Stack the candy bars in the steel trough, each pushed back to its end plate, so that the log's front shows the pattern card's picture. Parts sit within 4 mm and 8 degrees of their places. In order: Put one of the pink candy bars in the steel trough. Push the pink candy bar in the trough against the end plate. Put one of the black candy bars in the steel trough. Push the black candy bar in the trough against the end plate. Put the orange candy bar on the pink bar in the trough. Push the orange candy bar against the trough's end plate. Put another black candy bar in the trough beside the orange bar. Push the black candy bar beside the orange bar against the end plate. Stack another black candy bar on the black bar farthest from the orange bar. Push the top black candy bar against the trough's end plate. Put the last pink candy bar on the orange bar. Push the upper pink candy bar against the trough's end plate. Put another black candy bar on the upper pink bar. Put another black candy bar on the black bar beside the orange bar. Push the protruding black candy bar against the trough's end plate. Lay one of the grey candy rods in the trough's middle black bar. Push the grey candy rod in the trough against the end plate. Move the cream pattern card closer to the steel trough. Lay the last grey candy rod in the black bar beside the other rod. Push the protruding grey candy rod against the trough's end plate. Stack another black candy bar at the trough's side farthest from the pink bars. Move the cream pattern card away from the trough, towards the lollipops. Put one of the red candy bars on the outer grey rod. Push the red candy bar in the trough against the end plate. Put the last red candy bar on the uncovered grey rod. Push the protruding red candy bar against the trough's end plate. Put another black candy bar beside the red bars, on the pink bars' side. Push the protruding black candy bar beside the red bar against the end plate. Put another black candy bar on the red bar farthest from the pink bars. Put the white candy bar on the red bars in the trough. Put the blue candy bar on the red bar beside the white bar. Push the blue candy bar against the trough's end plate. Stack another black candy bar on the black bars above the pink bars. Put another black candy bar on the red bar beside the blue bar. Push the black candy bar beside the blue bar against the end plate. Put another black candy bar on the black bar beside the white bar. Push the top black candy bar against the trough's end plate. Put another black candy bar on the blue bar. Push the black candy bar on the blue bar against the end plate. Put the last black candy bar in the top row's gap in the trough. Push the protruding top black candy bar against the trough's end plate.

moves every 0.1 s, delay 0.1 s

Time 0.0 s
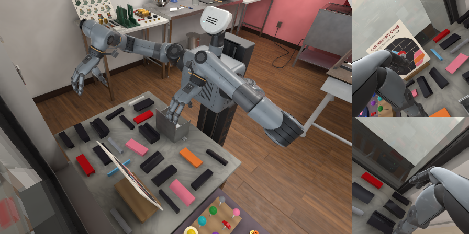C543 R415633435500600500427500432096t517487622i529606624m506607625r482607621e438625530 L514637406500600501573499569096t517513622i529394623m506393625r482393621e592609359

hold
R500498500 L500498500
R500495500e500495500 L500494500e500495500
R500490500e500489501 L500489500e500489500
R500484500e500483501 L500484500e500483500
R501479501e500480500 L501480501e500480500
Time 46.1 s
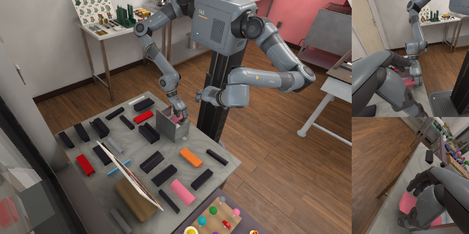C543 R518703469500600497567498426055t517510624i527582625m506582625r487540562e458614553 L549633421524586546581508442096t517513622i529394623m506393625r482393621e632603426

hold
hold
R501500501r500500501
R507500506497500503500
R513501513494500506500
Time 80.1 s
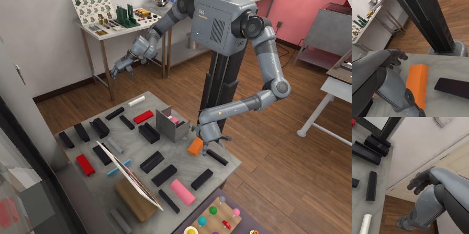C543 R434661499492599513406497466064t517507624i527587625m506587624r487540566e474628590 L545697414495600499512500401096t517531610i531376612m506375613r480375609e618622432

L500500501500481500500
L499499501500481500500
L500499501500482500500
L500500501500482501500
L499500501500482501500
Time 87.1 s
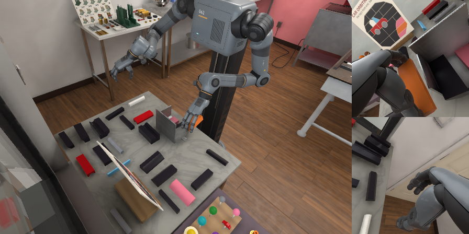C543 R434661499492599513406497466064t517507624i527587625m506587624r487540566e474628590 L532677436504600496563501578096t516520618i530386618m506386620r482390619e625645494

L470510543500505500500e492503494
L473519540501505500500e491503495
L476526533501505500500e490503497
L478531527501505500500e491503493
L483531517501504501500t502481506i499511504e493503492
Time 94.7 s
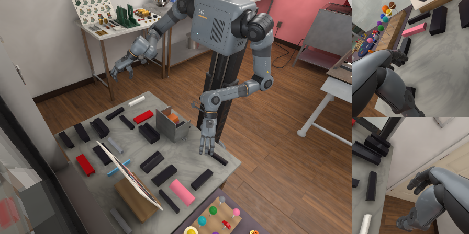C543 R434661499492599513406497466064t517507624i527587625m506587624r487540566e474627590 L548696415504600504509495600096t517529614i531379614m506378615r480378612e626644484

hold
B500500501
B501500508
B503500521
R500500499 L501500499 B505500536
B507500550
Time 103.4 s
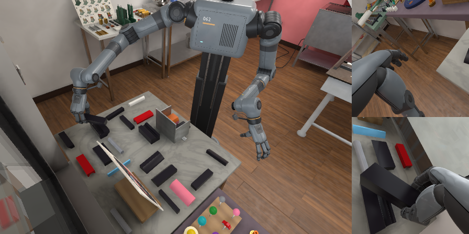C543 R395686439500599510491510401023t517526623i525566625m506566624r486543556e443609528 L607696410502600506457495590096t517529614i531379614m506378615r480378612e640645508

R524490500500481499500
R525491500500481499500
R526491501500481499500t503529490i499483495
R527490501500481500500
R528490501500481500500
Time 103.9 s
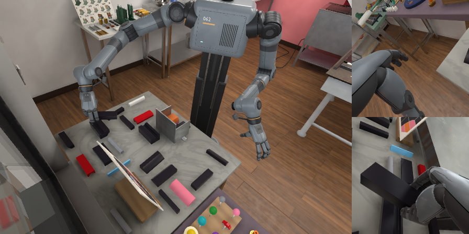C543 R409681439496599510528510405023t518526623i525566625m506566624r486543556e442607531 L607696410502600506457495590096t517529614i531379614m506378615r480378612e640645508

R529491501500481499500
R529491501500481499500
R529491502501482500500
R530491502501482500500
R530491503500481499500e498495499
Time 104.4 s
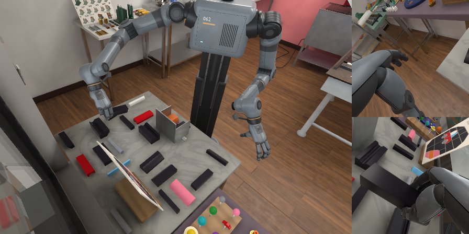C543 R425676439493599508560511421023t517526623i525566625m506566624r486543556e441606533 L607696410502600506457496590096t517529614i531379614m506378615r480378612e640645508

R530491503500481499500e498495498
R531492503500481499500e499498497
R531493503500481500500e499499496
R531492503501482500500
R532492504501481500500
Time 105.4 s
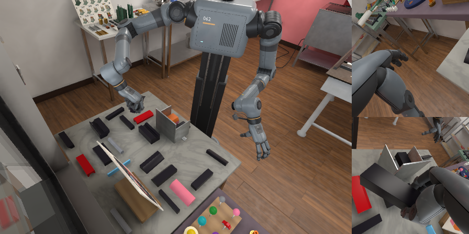C543 R459669443489599501598511482023t517526623i525566625m506566624r486543556e441604530 L607696410502600506457496590096t517529614i531379614m506378615r480378612e640645508

R506498501
hold
hold
hold
hold
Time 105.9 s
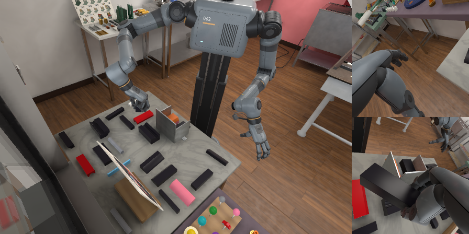C543 R463668443489599500599511491023t517526623i525566625m506566624r486543556e441605528 L607695410502600506457496590096t517529614i531379614m506378615r480378612e640645508

R513497502501492500500
R526495505501484500500
R531495505500481500500
R530496506500481500500
R530496506500481500500t502529490
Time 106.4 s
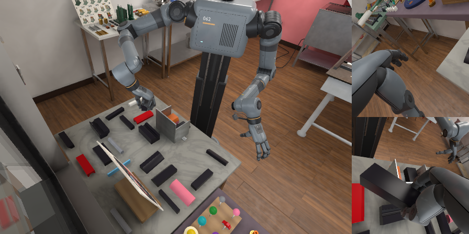C543 R472667445490599498599511511023t517526623i525566625m506566624r486543556e441606525 L607696410502600506457496590096t517529614i531379614m506378615r480378612e640645508

R528496506501481500500
R528497507501481500500
R527498507500481500500
R527498507500481500500
R527498507501481500500
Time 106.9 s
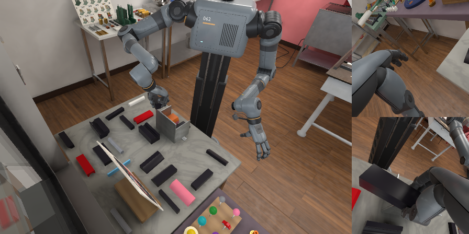C543 R488665448491599495588511546023t516526623i525566625m506566624r486543556e443609518 L607696410502600506457496590096t517529614i531379614m506378615r480378612e640645508

R526499507501482500500
R524500507500482500500
R523501507500481500500
R522501508500481500500
R522502508500481500500e506502483
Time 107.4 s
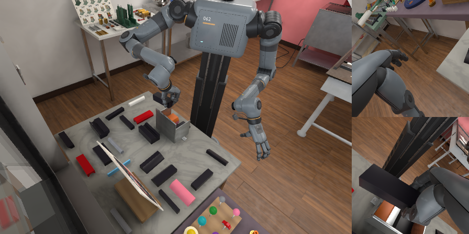C543 R502665452493599492566511574023t516526623i525566625m506566624r486543556e447613510 L607696410502600506457496590096t517529614i531379614m506378615r480378612e640645508

R521503507500481500500e503494479
R519503507501481500500e504495480
R518504507501482500500e505496480
R517505507500482500500t505529490e505494480
R516506507500481500500e505491479
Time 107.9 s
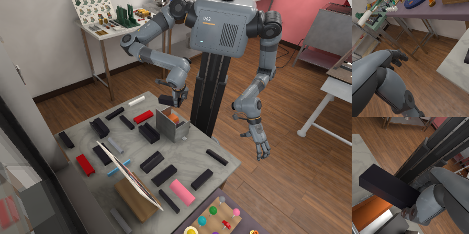C543 R513668456497600491535510593023t516526623i525566625m506566624r486543556e450612499 L607696410502600506457496590096t517529614i531379614m506378615r480378612e640645508

R514507508500481500500e506491479
R513507507500481500500e508496482
R512508506500481500500e508494481
R510509506500482501500e509494481
R508511505500482501500e510499485
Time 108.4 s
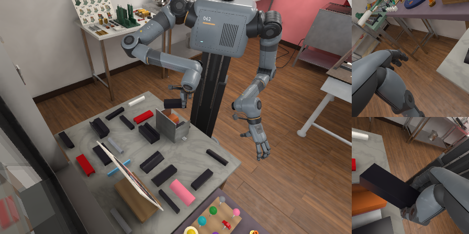C543 R521672460501599490499510599023t517526623i525566625m506566624r486543556e454608488 L607695410502600506457496590096t517529614i531379614m506378615r480378612e640645508

R508512505500481500500e510498485
R505512505500481500500e509493484
R503513504500481500500e508496487
R502515503500481500500e509502491
R501516503500482500500e508504494
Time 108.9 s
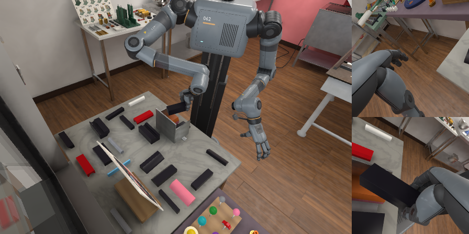C543 R524679462504600491463510593023t517526624i525566625m506566624r486543556e459606480 L607696410502600506457496590096t517529614i531379614m506378615r480378612e640645508

R499517502499483500500
R497516501499484500500
R497514500500486500500
R497512500500489501500
R498507500499494501500
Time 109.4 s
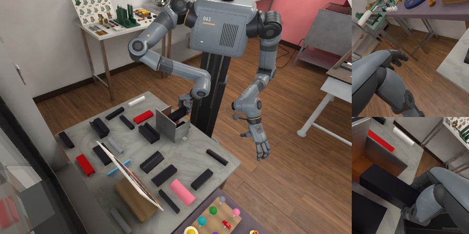C543 R524688463508599493436510576023t517526624i525566625m506566624r486543556e462608477 L607696410502600506457496590096t517529614i531379614m506378615r480378612e640645508

R499501500499498500500
hold
hold
R501501500498500503500
R501503500497500505500
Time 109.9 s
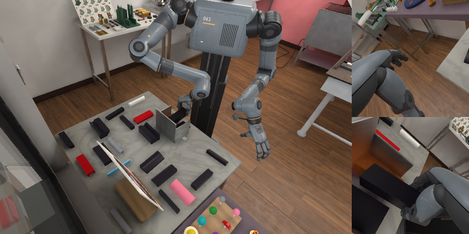C543 R523690463508599493432510572023t517526624i525566625m506566624r486543556e463608477 L607696410502600506457496590096t517529614i531379614m506378615r480378612e640645508

R501504501496500505500
R500505501496500505500
R500504501497500505500e506500495
R499502501497500504500e505497493
R500501500
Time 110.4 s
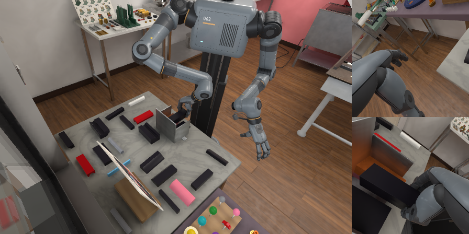C543 R523693463499599487431509572023t517526624i525566625m506566624r486543556e466610475 L607695410502600506457496590096t517529614i531379614m506378615r480378612e640645508

hold
hold
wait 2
R500498500
R500498500500500500500
hold
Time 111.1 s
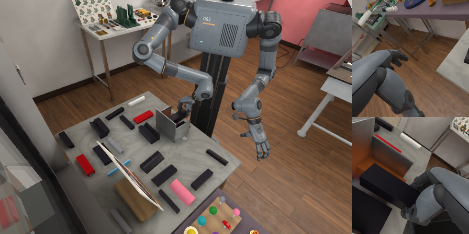C543 R523693463497599485431509572023t517526624i525566625m506566624r486543556e467609474 L607696410502600506457495590096t517529614i531379614m506378615r480378612e640645508

hold
R500500500
R500504500500500500500
R500508500
R501511499
R501514499
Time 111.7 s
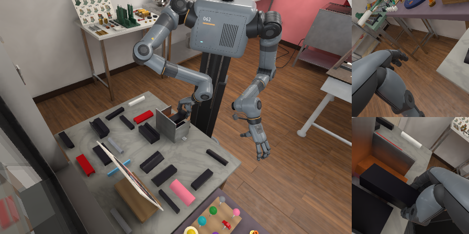C543 R523695463498599486431509572023t517526624i525566625m506566624r486543556e467610474 L607696410502600506457496590096t517529614i531379614m506378615r480378612e640645508

R501515499
R501514499
R501511500
R501508500
R500504500
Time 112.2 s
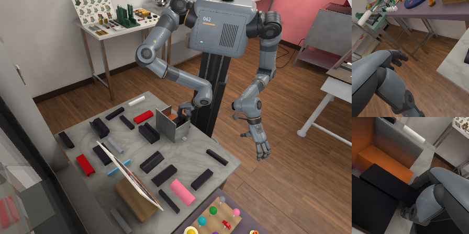C543 R524703462498599486431509572023t517526624i525566625m506566624r486543556e470613474 L607696410502600506457496590096t517529614i531379614m506378615r480378612e640645508

hold
hold
hold
R500499500500500500500t501515496i499491497m500494498
Rt500501500i500499500m500499500
Rt500499500i500501500m500501500
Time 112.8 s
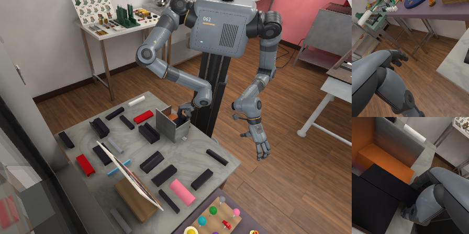C543 R524704462498599486431509572024t517525624i525566625m506566624r486543556e471614474 L607696410502600506457496590096t517529614i531379614m506378615r480378612e640645508

Rt500499500i500502500m500502500
Rt500499500i500502500m500502500
Rt500498500i500503500m500503500
Rt500493500i501508500m500508500r500499504
Rt500490499i501511499m500511500r500499505
Rt500492499r500499505
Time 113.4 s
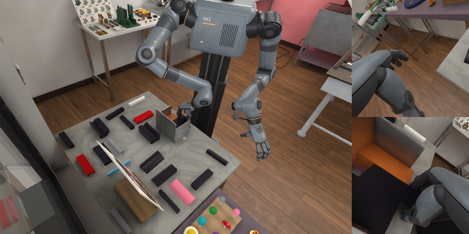C543 R524704462498599486431509572037t516520624i526573625m506573624r487542558e471614474 L607696410502600506457496590096t517529614i531379614m506378615r480378612e640645508

Rt500496500r500499505
Rr500499505
Rr500499504
hold
hold
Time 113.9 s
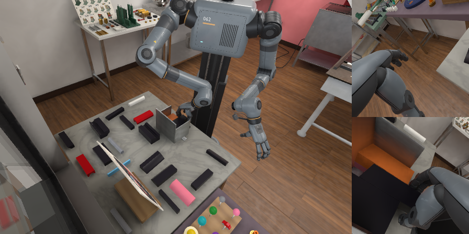C543 R524704462498599486431509572049t516514624i527580624m506580624r487540566e471614474 L607696410502600506457496590096t517529614i531379614m506378615r480378612e640645508

Rr500500501
hold
R505500504499500501500
R513500512497500503500
R517500517496500504500
R519500517495500505500
R516500512496500504500
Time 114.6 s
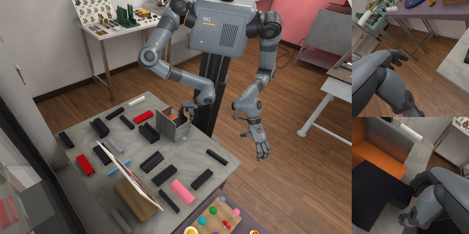C543 R528704466494598482430509571049t516514624i527580624m506580624r487540567e474616474 L607696410502600506457495590096t517529614i531379614m506378615r480378612e640645508

R512500505498500502500
R510501497
R512502490
R511502488
R506501491
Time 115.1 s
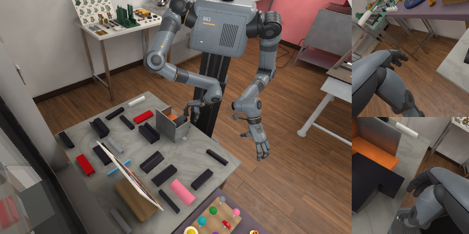C543 R535704467490597478430509571049t516514624i527580624m506580624r487540567e482620472 L607695410502600506457496590096t517529614i531379614m506378615r480378612e640645508

R499500492
R491500489
R486500487
R483499484
R484499485i500500501
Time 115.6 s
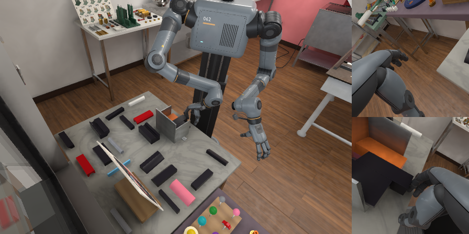C543 R534704461490597479430509571049t516514624i527580624m506580624r487540567e482618471 L607695410502600506457496590096t517529614i531379614m506378615r480378612e640645508

R488500488
R493500493
R497500497
R502498502
R507495507
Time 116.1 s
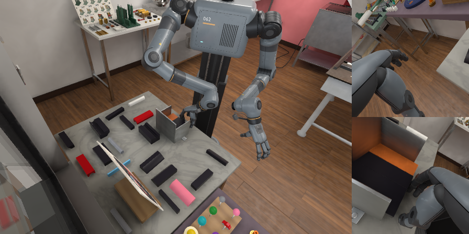C543 R528704456490597479430509571049t516514624i527580625m506580624r487540567e479616471 L607696410502600506457496590096t517529614i531379614m506378615r480378612e640645508

R509489509
R508482508e502488491
R504483505e501483488
hold
hold
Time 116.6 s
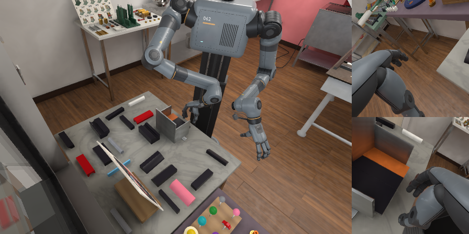C543 R532698459491597478430509571049t516514624i527580625m506580624r487540567e479612468 L607695410502600506457496590096t517529614i531379614m506378615r480378612e640645508

R500500500
hold
R501498501500502500500t500495500i501506500m500506500
R501495501500507501500t500489500i501511500m500511500
R501492501500511501500e499498499
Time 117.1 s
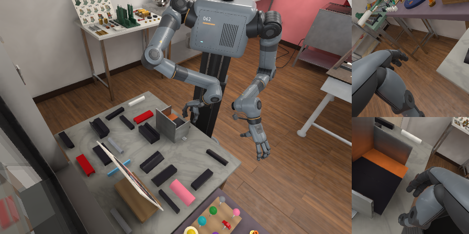C543 R532697460490597478431509572051t516513624i527581625m506581624r487540567e479612468 L607695410502600506457496590096t517529614i531379614m506378615r480378612e640645508

R502490501500513501500e499491495
R502489500500515500500e499490495
R502488500500517500500
R501487500500519501500
R500487500500519501500
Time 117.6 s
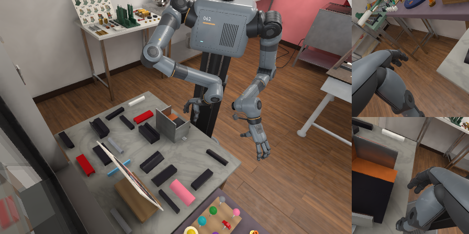C543 R533691460484597482452508587071t516503624i528590625m506590624r487540567e478609467 L607696410502600506457495590096t517529614i531379614m506378615r480378612e640644508

R500487499500519501500
R500488498500519501500
R499488498501518501500
R499489498501518500500
R498489497500519500500
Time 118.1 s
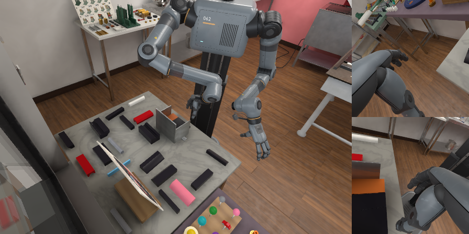C543 R532684460476597489486507599071t516503624i528590625m506590624r487540567e474608469 L607696410502600506457495590096t517529614i531379614m506378615r480378612e640644508

R497489497500519501500
R496489496501518501500
R496489495501519501500
R496490495501519501500
R495491495501518500500
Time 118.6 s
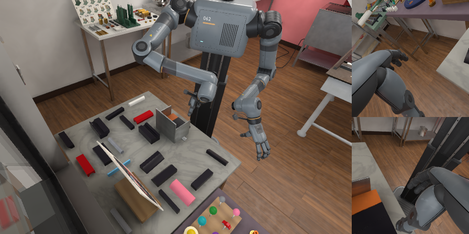C543 R531678458473596500523507597071t516503624i528590625m506590624r487540567e468607472 L607696410502600506457495590096t517529614i531379614m506378615r480378612e640644508

R495491494500518500500
R494491494500519501500
R493491494501519501500
R493491493501519500500
R492492492501519500500
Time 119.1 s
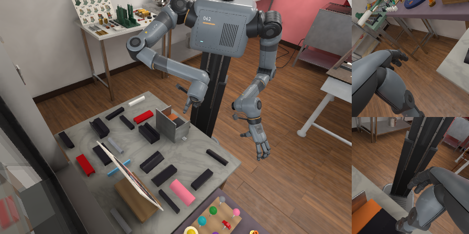C543 R527673455473596510556507583071t516503624i528590625m506590624r487540567e461605477 L607696410502600506457495590096t517529614i531379614m506378615r480378612e640644508

R492493493501518500500
R491493493501518500500
R491493492501519500500
R491494491501519500500
R490494492501518500500
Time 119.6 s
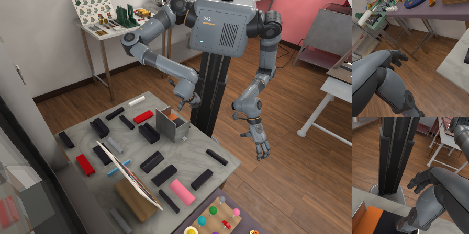C543 R523669451479595521582505558071t516503624i528590625m506590624r487540567e454603484 L607696410502600506457495590096t517529614i531379614m506378615r480378612e640644508

R489494491501519500500
R489495491501519500500
R489496491500518500500
R488496491500519500500
R488497492501519500500
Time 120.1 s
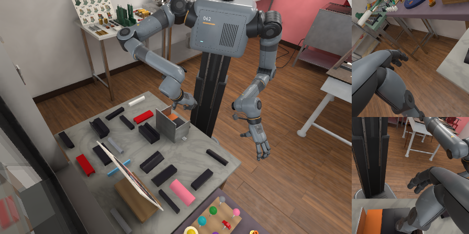C543 R518666446488595528597505525071t516503624i528590625m506590624r487540567e448601491 L607696410502600506457495590096t517529614i531379614m506378615r480378612e640644508

R488497491501518499500
R487498491501518499500
R487498490501519500500
R490498493500515500500
R495499497
